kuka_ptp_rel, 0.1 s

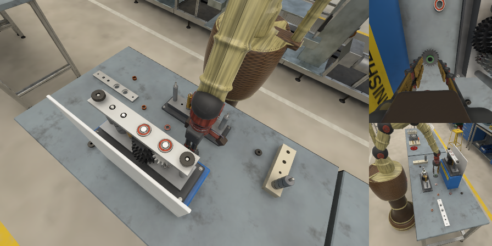R joints -9 29 40 84 0 27 99, 585 84 72, 0 0 -100, -100 0 0, 44. Torso joints 416. Base. Camera 839 164 675, -46 -24 -86, -58 81 8

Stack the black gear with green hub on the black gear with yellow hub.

PTP_REL {A1 0.04, A2 0.64, A3 0.16, A4 -0.38, A5 0.00, A6 -0.42, A7 -0.03}
